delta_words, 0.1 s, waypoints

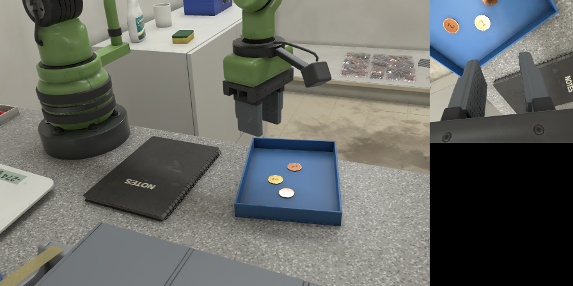R 49 263 527, 0 100 0, -67 0 -74, 36. Camera 387, -3 49 87, 100 7 0

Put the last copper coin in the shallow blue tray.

done
